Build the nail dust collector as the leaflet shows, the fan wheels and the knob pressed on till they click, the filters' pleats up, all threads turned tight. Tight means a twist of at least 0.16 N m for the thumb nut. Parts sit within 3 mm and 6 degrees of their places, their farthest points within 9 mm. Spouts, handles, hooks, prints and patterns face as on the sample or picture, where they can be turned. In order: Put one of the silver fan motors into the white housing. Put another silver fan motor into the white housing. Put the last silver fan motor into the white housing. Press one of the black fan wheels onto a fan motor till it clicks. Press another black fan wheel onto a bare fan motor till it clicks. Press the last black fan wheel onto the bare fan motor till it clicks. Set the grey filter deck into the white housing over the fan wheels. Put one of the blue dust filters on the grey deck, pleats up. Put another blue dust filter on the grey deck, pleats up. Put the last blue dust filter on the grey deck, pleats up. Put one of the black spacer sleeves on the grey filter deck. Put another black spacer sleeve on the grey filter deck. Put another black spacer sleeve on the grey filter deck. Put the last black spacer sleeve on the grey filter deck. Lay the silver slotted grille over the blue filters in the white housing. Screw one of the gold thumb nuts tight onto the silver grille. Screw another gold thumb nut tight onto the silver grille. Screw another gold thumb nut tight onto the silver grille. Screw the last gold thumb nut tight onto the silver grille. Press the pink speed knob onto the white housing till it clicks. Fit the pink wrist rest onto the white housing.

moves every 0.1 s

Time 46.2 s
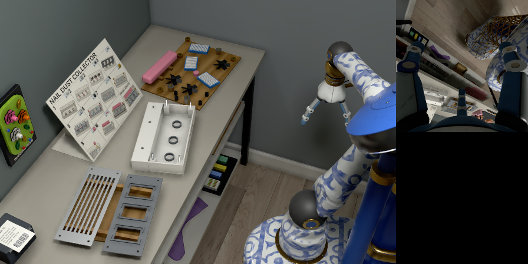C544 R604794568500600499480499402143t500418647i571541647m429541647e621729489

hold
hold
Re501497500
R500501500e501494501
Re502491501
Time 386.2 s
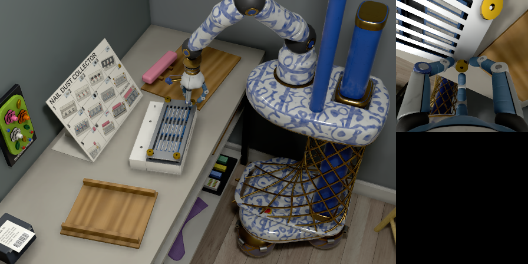C544 R494839636500600500530500595034t500475646i522512646m478512646e540713613

R500500500501443500500
R500500500501443499500
R500499500500443499500
R500499500500443499500
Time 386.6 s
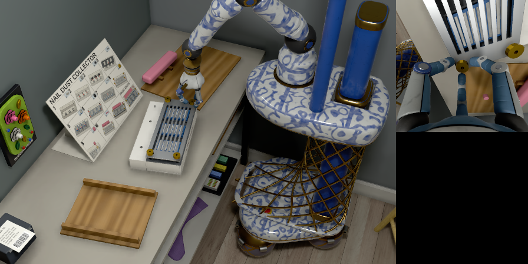C544 R494839636500600500441500581035t500475646i522512646m478512646e539710620

R500499500501443500500
R500500500501444500500t500499500
R499500500501444499500
R499500500501443499500
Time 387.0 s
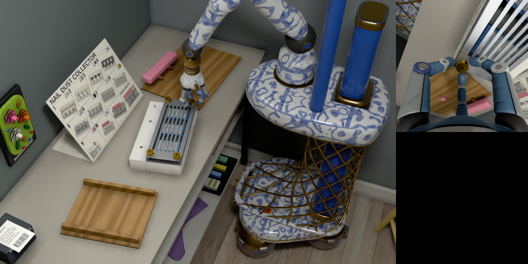C544 R494839636500600501401500510035t500474646i522512646m478512646e539708629

R500500500500443499500e498498516
R501500500500443500500
R500500500501443500500
R500499500501446500500
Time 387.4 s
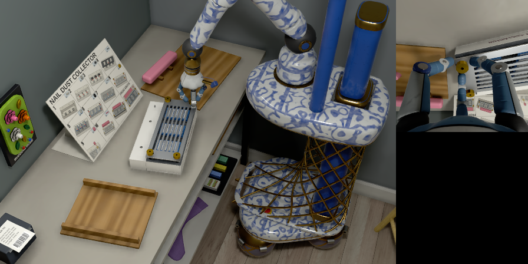C544 R494839636500600500426500433035t500474646i522512646m478512646e538707636

R500499500501458499500
R500500500500473499500
R500500500500487500500
R500500500500496500500
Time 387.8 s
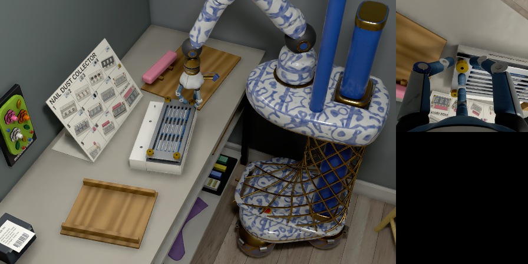C544 R494839636500600500453500412035t500474646i522512646m478512646e537707640

R501500500
R500500500500500500500
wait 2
Rt500502500i498499500m501500500
Rt500508500i493496500m506497500
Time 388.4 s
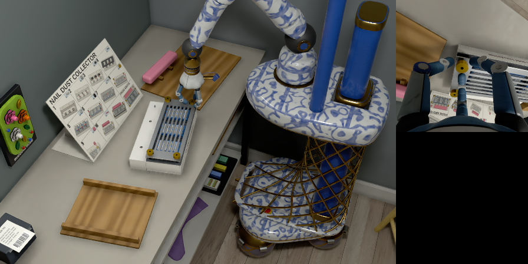C544 R494839636500600500453500412035t500474646i522512646m478512646e537707640

Rt500511500i490495500m509495500
Rt500511500i491495500m509495500
Rt500503498i496498498m504498498
Rt500507495i489493493m509495494
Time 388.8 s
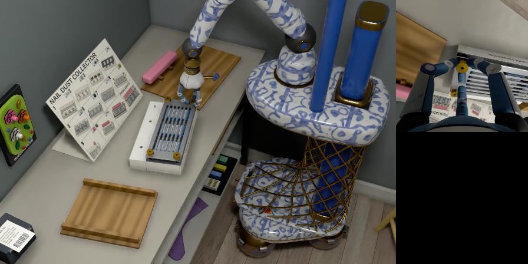C544 R494839636500600500453500412021t500482648i516509648m484509647e537707640

Rt500513492i482489488m516491489
Rt500509495i488493493m510494494
R500499500500504500500t500508496i489494494
R500499500500524500500
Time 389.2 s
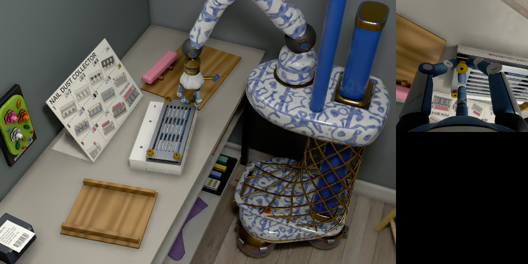C544 R494839636500600500451500413020t500482646i515508646m485509645e537707640

R500499501499545500500
R500499501499556501500t500509496i488494493m510494494
R501499501499558501500t500510495i486493492m512493493
R501499501499558500500t500512494i483492490m513491492
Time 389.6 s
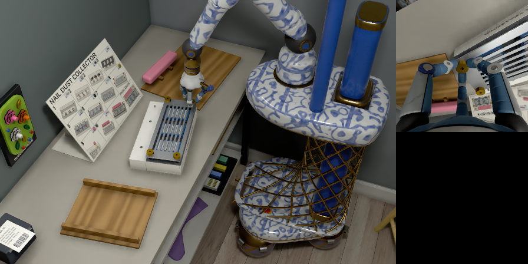C544 R494839636500600500402500478020t500482645i516508646m485509645e538707634

R501498501499558500500m514490492
R501498501500558500500i482491490e503503477
R501498501500558500500i482492490
R501498501499558501500
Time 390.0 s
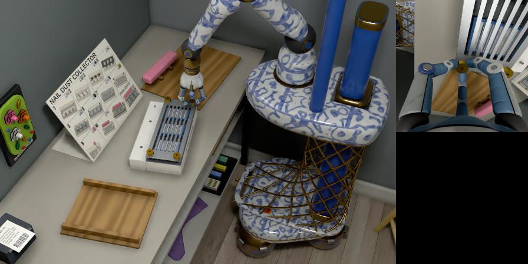C544 R494839636500600500419500559019t500483645i517507646m486509645e539709625

R501498501499554501500
R501498501500535500500
Ri479497490m510488493
hold
